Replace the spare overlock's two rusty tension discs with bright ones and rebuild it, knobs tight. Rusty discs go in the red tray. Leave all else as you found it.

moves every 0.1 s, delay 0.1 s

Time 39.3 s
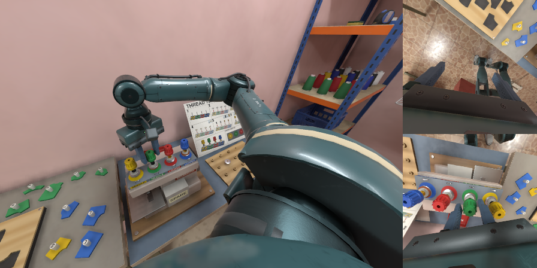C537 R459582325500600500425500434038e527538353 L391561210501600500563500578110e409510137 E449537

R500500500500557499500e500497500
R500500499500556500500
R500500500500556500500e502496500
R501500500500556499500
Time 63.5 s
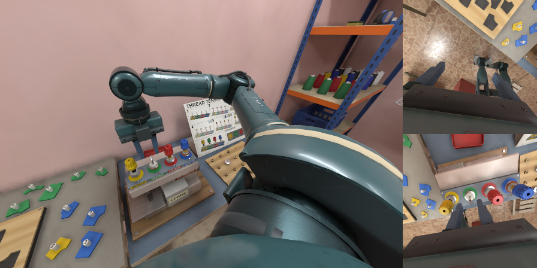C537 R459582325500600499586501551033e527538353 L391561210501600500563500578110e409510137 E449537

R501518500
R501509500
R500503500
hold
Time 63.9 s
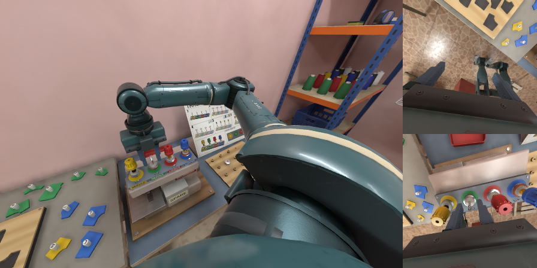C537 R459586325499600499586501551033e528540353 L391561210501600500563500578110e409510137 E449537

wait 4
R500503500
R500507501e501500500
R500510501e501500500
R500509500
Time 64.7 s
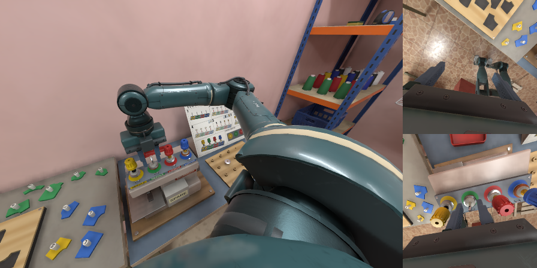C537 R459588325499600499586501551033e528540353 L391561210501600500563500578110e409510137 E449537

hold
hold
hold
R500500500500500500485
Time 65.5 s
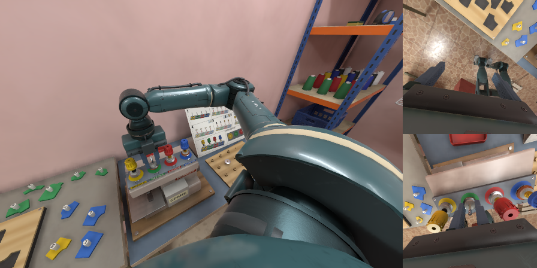C537 R459590325499600499586501551023e528541353 L391561210501600500563500578110e409510137 E449537

R500492500500500500494
R500485501
R500478501
R500471500
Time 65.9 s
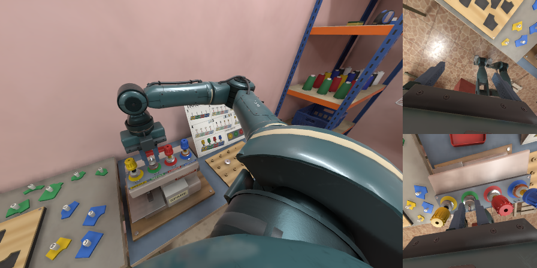C537 R459584325499600499586501551023e528538353 L391561210501600500563500578110e409510137 E449537

R500468500
R504470502
R512477504
R524486508
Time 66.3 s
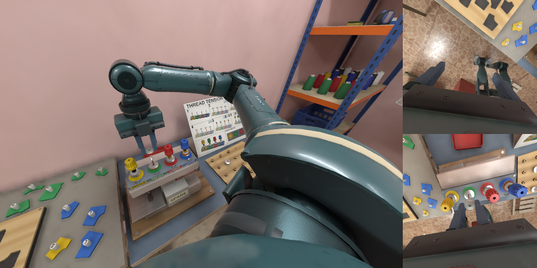C537 R461572326499600499586501551023e529534353 L391561210501600500563500578110e409510137 E449537

R537494512
R547501516
R554507518
R556516518
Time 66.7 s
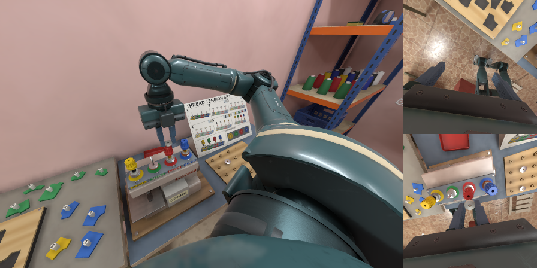C537 R480572332499600499586501551023e550537351 L391561210501600500563500578110e409511137 E449537

R553526517
R548535516
R544541515
R542545514
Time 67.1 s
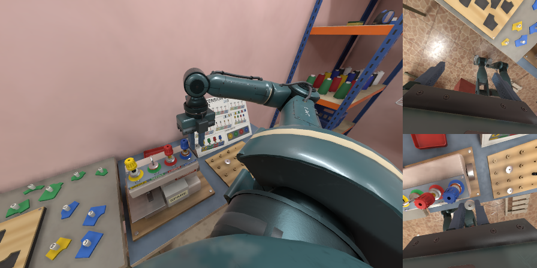C537 R500586339499600499586501551023e575542340 L391561210501600500563500578110e409511137 E449537

R542546514
R542545513500499500500e536501468
R541545513e530500470
R538547512e523498475
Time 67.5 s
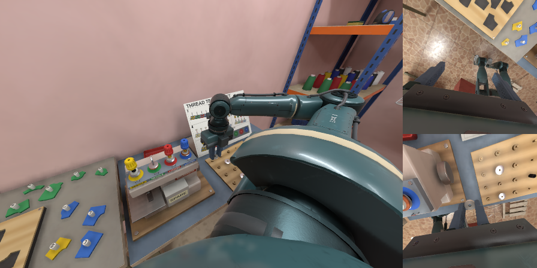C537 R518605344499600499585502552023e590542326 L391561210501600500563500578110e409510137 E449537

R533549511e514497484
R524548508
R514542504
R507533501
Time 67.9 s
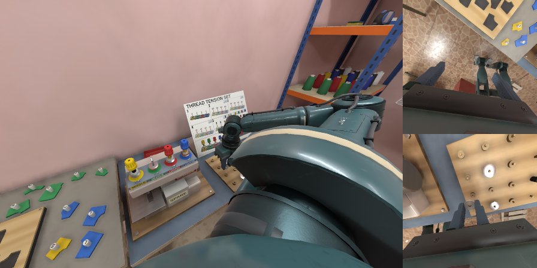C537 R528625347499600499586502552023e593541323 L391562210500600500563500578110e409511137 E449537

R502521500
R500511500
R500504500
R500501500
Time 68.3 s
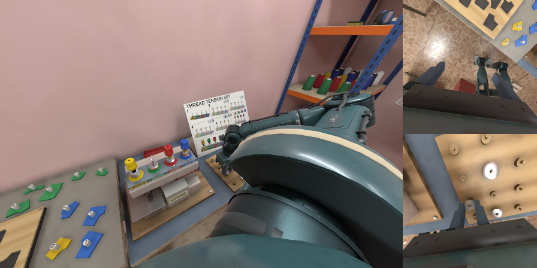C537 R529631347499600499586502552023e591541325 L391562210501600500563500578110e409511137 E449537

hold
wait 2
R500503501
R501506502
R501509501
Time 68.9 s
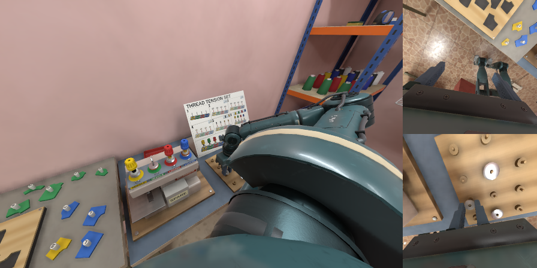C537 R529633348499600499586502552023e591541326 L391562210501600500563500578110e409511137 E449537

R500508500
R500505500
hold
hold
R500501500500500500510
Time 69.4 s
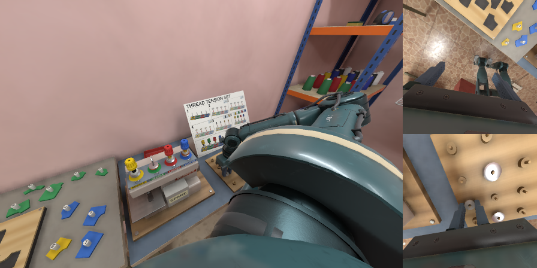C537 R529635348499600499586502552023e590542327 L391562210501600500563500578110e409511137 E449537

hold
hold
hold
R500497500
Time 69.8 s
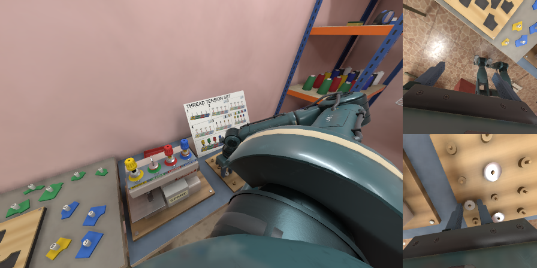C537 R529635348499600499586502552033e590542327 L391562210501600500563500578110e409511137 E449537

R500492500
R500483500
R500472500
R496462499
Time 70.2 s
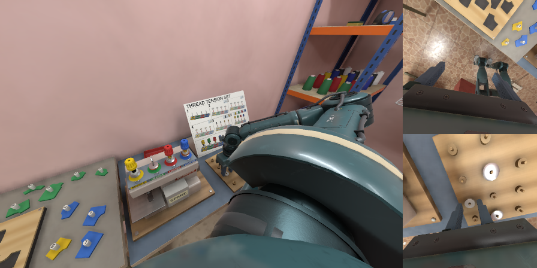C537 R529630348499600499586502552033e592541324 L391562210501600500563500578110e409511137 E449537

R489454497e506503492
R478451493500500499508
R467452490
R461455487
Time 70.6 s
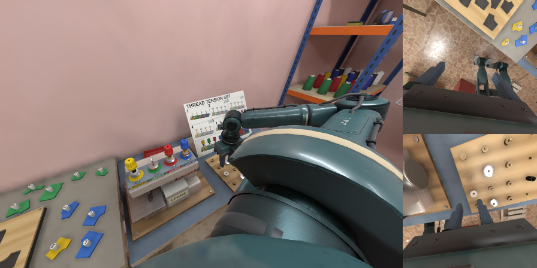C537 R523611346499600499586501552040e591542324 L391562210500600500563500578110e409511137 E449537

R458456487
R458455486
R458455487
R457456486
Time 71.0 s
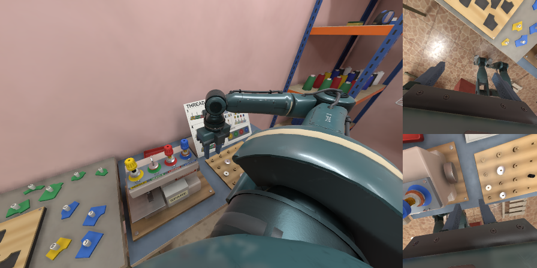C537 R508594341500600499585501552041e582542334 L391562210500600500563500578110e409511137 E449537

R456457486
R453462484
R449471483e439485523
R446482482e438483517
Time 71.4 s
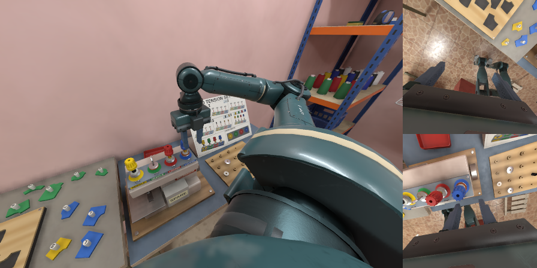C537 R487575334500600499585500552041e554538349 L391562210500600500563500578110e409511137 E449537

R445491482500501501500
R450498483
R458503486
R470511490
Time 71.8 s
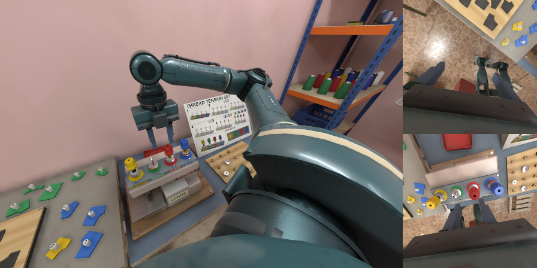C537 R465571327500600499586500551041e531534353 L391561210500600500563500578110e409510137 E449537

R484521495
R494529498
R498532500
R500529500
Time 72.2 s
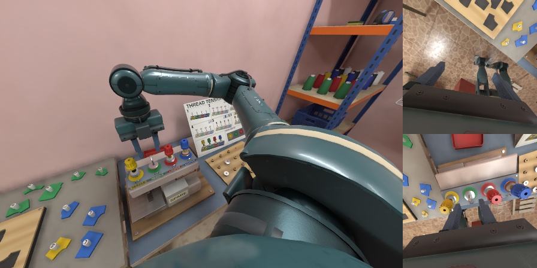C537 R459580325500600499586501551041e527538353 L391561210500600500563500578110e409510137 E449537

R500520500
R500511500
hold
hold
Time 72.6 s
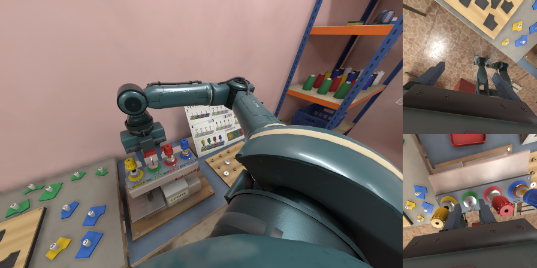C537 R459588325499600499586501551041e528541353 L391561210501600500563500578110e409510137 E449537

hold
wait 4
R500504500
R500508500
R501509500
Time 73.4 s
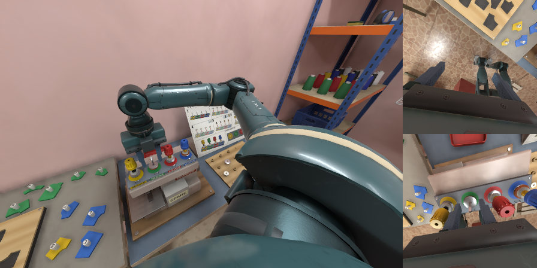C537 R459589325499600499586501551041e528541353 L391561210501600500563500578110e409510137 E449537

R501508500
hold
hold
hold
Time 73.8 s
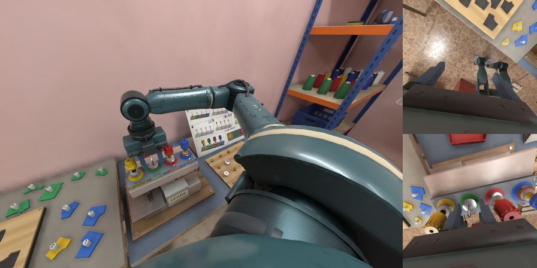C537 R459591325499600499586501551041e528542353 L391561210501600500563500578110e409510137 E449537

R499500500500500500485
hold
R500500500
hold
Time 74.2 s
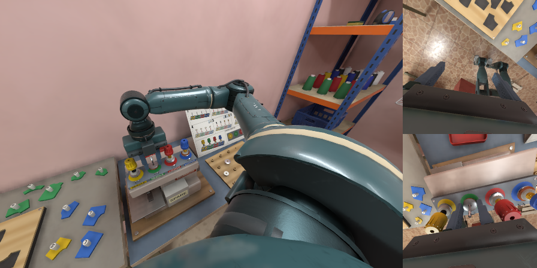C537 R459591325499600499586501551031e528542353 L391561210501600500563500578110e409510137 E449537

hold
R500500500500500500494
R500497500
R500492500
R500485500
R500477500e498486499
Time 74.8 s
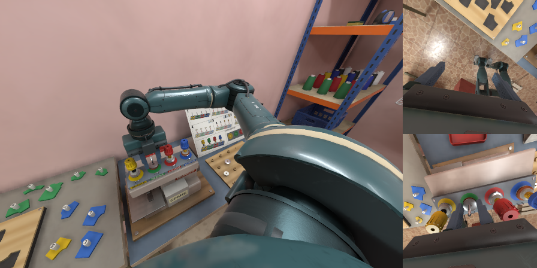C537 R459589325499600499586501551031e528541353 L391561210501600500563500578110e409510137 E449537

R500471500e497486499
R499468500e497486499
R503470501
R509474503
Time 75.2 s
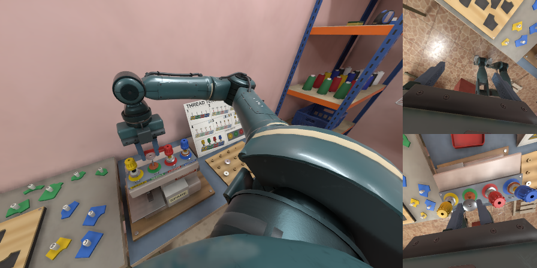C537 R459577325499600499586501551031e528535353 L391561210500600500563500578110e409510137 E449537

R519482508
R531491513
R544499517
R553502520
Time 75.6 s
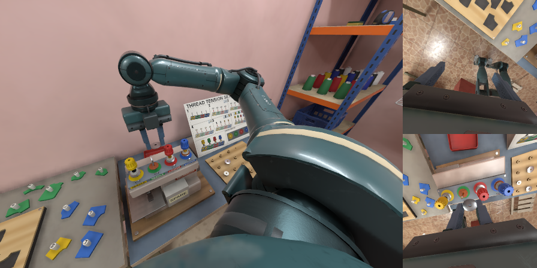C537 R469571329499600499586501551031e541535352 L391561210501600500563500578110e409510137 E449537

R557507521
R557514522
R555522521
R551530519
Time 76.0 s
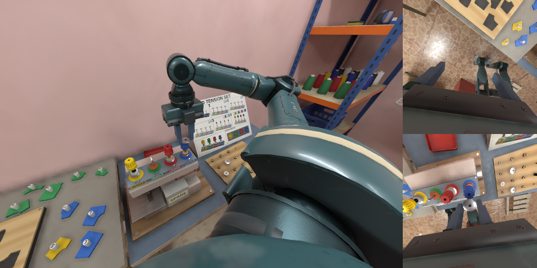C537 R492575338499600499586502551031e568540344 L391561210501600500563500578110e409511137 E449537

R548536518
R546539518
R545541517e539503465
R545542516e533502466
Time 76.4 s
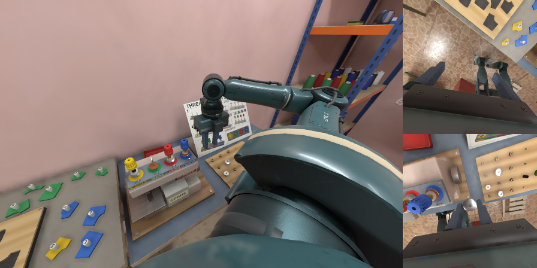C537 R510588344499600499586502551031e584542333 L391561210501600500563500578110e409511137 E449537

R544541516e527500469
R544541517e521497472
R541543516e514496479
R536547513e509498487
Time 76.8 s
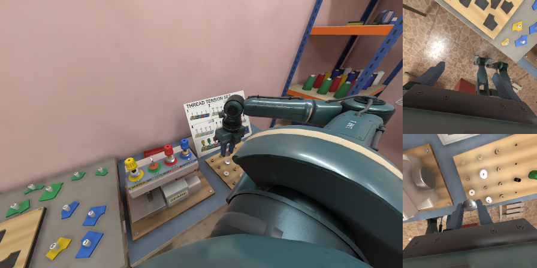C537 R531609352499600499586502551031e597542317 L391561210500600500563500578110e409511137 E449537

R527546510
R516542506
R507533503
R502521501
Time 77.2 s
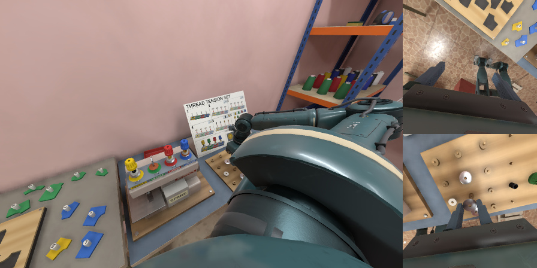C537 R541628356499600499586502551031e596541318 L391562210500600500563500578110e409511137 E449537

R501512500
hold
hold
hold
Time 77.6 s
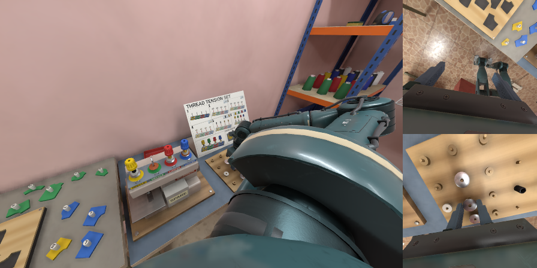C537 R541632356499600499586502551031e596541319 L391562210501600500563500578110e409511137 E449537

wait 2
R499503500500499500500
R499507501
R499508501500500500500
R499507500
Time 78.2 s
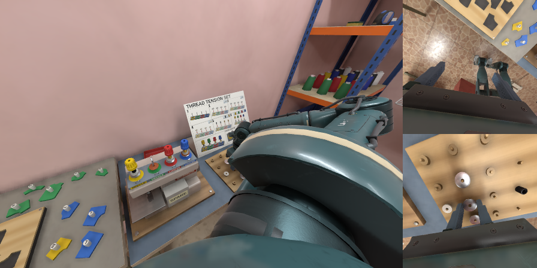C537 R541634356499600499586502552031e595542320 L391562210501600500563500578110e409511137 E449537

R500505499
hold
hold
hold
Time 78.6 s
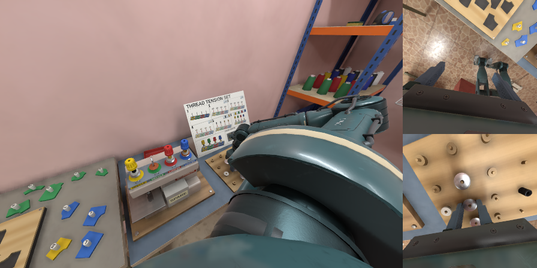C537 R541635356499600499586502551031e594542321 L391562210501600500563500578110e409511137 E449537

R500500501500500500510
hold
R500500500
hold
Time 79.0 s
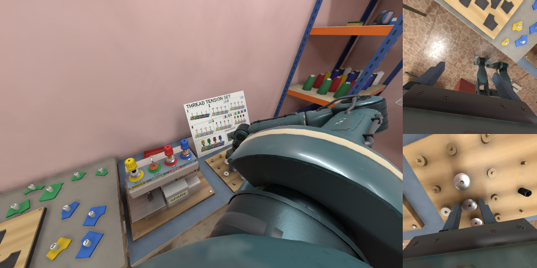C537 R541635356499600499586502551041e594542321 L391562210501600500563500578110e409511137 E449537

R500497500
R500492500
R500484500e505502492
R500474499e507502488
R496464498e508500487
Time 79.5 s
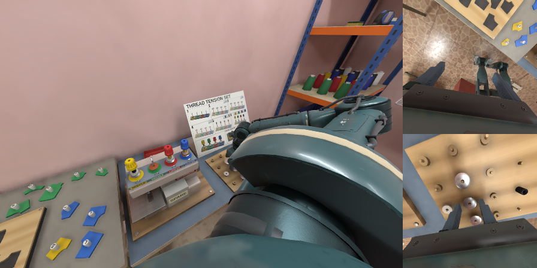C537 R541630356499600499586502551041e597541318 L391561210501600500563500578110e409511137 E449537

R490456496e506499490
R480454493e501501499 Le500498500
R468457489e494504511
R459459485
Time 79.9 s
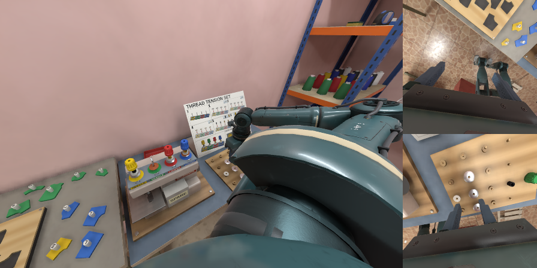C537 R536615354498600500586502551041e598542315 L391562210500600500563500578110e409511137 E449537

R455459484
R455459483
R455459483
R455459483
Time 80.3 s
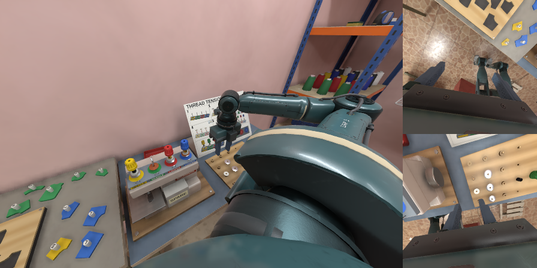C537 R517595347499600499586501552041e587543329 L391562210500600500563500578110e409510137 E449537

R455459483
R453462482
R450467481
R447475480
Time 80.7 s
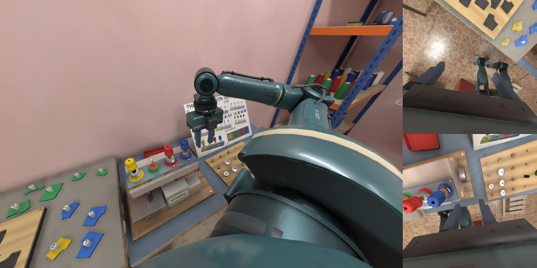C537 R497578340499600500586501552041e567540344 L391562210500600500563500578110e409510137 E449537

R444482479
R444490478
R445496479e438489510
R451502481
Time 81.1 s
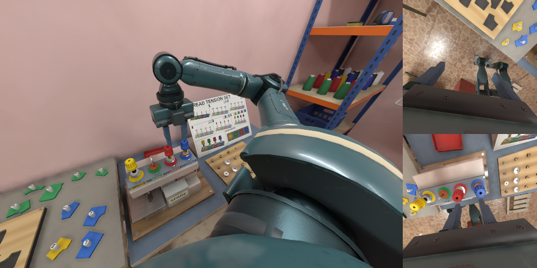C537 R474571331500600499586501552041e540536352 L391562210500600500563500578110e409511137 E449537

R461504485
R474512490
R486524495
R495532498
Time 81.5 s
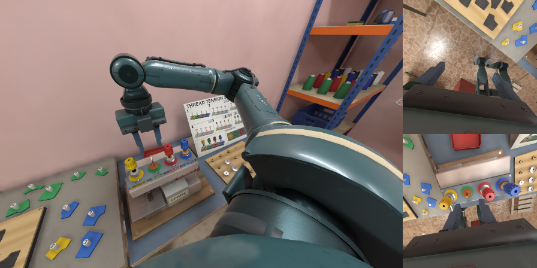C537 R460573326500600499586501552041e528534353 L391561210501600500563500578110e409510137 E449537

R499533499
R500528500
R501520500500500500500
R501511500
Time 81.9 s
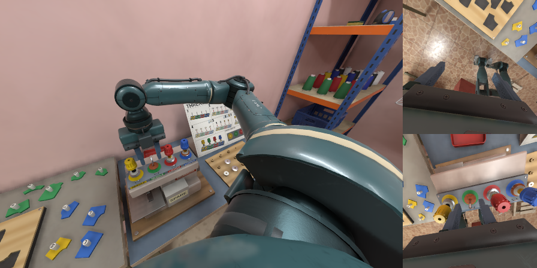C537 R459587325500600499586501552041e528541353 L391561210501600500563500578110e409510137 E449537

R500505500
hold
hold
hold
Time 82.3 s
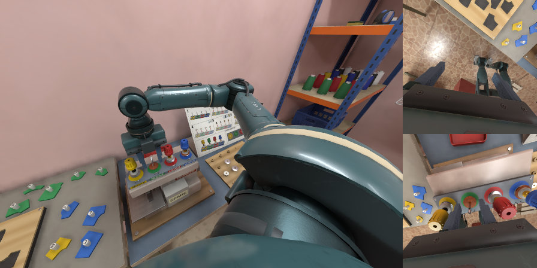C537 R459589325500600499586501552041e528541353 L391561210501600500563500578110e409510137 E449537

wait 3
R500503500
R500507500
R500509500
R500508500
R500505500
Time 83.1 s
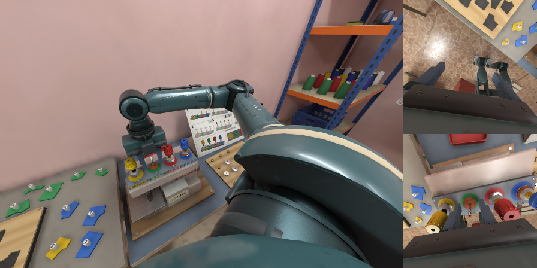C537 R459591325500600499586501552041e528543353 L391561210501600500563500578110e409510137 E449537

hold
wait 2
R500500500500500500485
hold
hold
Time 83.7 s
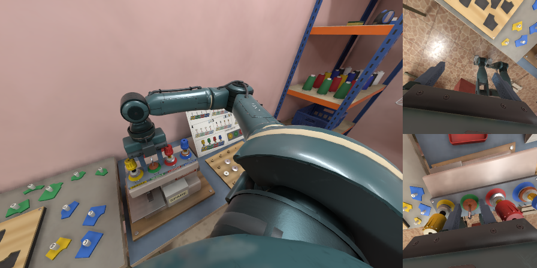C537 R459592325500600499586501552041e528543353 L391561210501600500563500578110e409510137 E449537

hold
hold
hold
R500497500500500500494
R500492500
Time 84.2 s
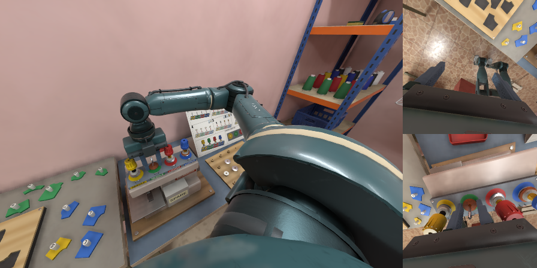C537 R459592325500600499586501552031e528543353 L391561210501600500563500578110e409510137 E449537

R500485500e500492500
R500478500e500489500
R500473500e497486499
R500471500
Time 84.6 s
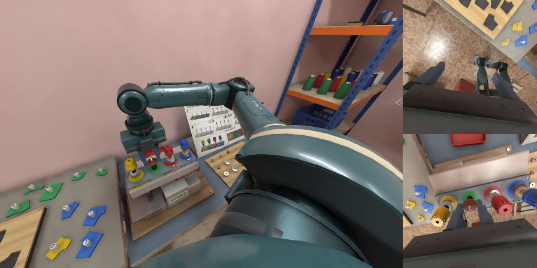C537 R459584325500600499586501552031e528539353 L391562210501600500563500578110e409510137 E449537

R499471501
R499474503
R498484507
R496498513
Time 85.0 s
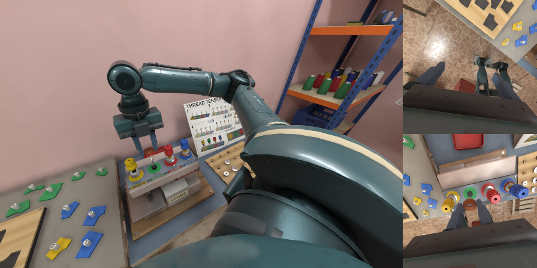C537 R459574326499600499586501552031e527535353 L391562210501600500563500578110e409510137 E449537

R492513521
R489523529
R487530535
R486536541
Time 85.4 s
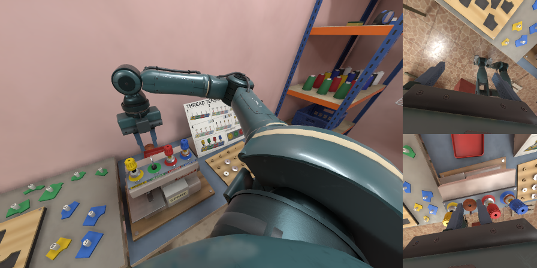C537 R454582338500600499586501552031e526539353 L391562210501600500563500578110e409510137 E449537

R485538544
R484539545
R483539544e486512498
R483539544e482511497 Le500501500
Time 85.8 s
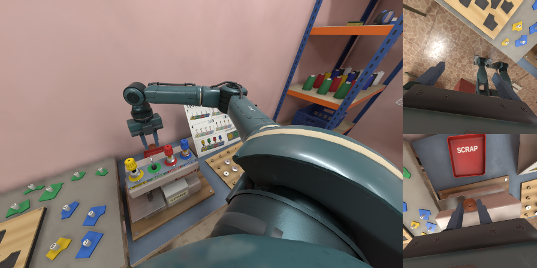C537 R448598357500600499586501551031e522546352 L391562210500600500563500578110e409511137 E449537

R484540542
R487543537
R490542528
R494540516
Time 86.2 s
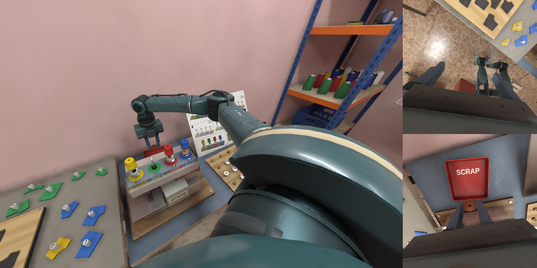C537 R442615372500600499586501551031e513552350 L391561210501600500563500578110e409510137 E449537

R496531507
R498520502
R499511501
hold
